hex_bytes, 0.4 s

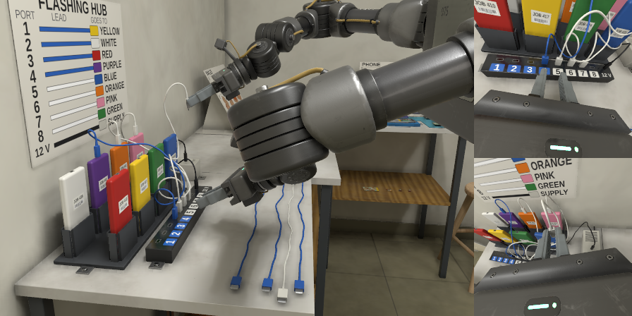R -113 153 1053, -86 49 -12, -14 0 99, 11. L -65 324 817, -83 49 27, 31 1 95, 25. Base. Camera 394, 0 28 96, 100 0 0

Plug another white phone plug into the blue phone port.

7946CCA1E57F891949FFF7616576805A36339BAC69800800800
